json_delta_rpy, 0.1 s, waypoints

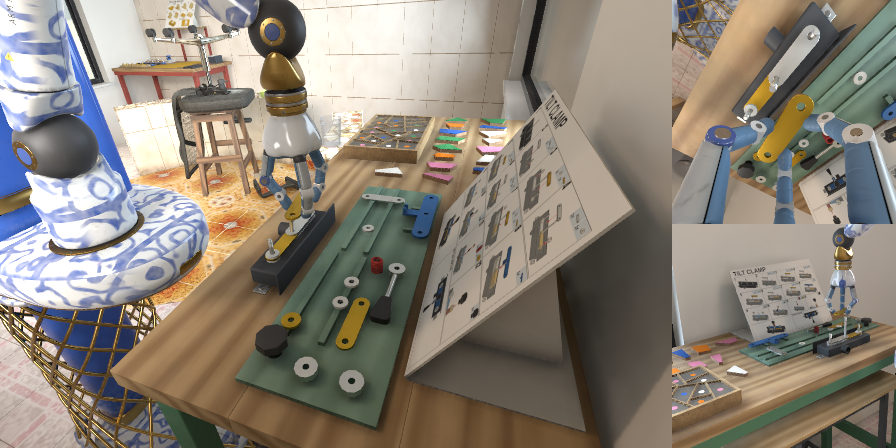R 447 98 977, 1 0 -100, 98 19 1, 40, tips 0 -21 146, 27 17 145, -26 16 145. Base. Camera 704 -356 1246, -34 79 -52, 93 36 -6

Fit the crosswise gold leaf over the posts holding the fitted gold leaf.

{"arm": {"position": {"x": -23.2, "y": -8.0, "z": 2.7}, "rotation": {"roll": -0.5, "pitch": 0.4, "yaw": -10.4}, "grip": 0.17, "thumb": {"thumb_x": 0.0, "thumb_y": 9.6, "thumb_z": -3.2}, "index": {"index_x": -0.1, "index_y": -6.5, "index_z": -1.0}, "middle": {"middle_x": 0.1, "middle_y": -6.7, "middle_z": -0.9}}, "base": {"forward": -0.4, "left": 0.3, "turn_left": 0.0}}
